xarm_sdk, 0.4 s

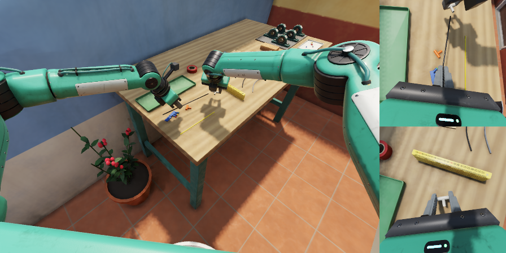R 816 -42 52, 48 -12 -87, -25 -97 0, 30. L 675 114 65, 34 -39 -86, -76 -65 0, 3. Camera 135 10 547, 66 7 -75, 11 -99 0
right.set_servo_cartesian([815.7, -42.0, 51.6, 180.0, -29.4, -14.5])
right.set_gripper_position(229)
left.set_servo_cartesian([674.6, 114.0, 64.8, -179.8, -31.0, -49.4])
left.set_gripper_position(21)

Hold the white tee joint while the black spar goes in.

right.set_servo_cartesian([815.3, -41.7, 59.1, 179.9, -29.3, -31.0])
right.set_gripper_position(151)
left.set_servo_cartesian([675.8, 115.8, 64.9, -179.5, -31.3, -49.6])
left.set_gripper_position(0)
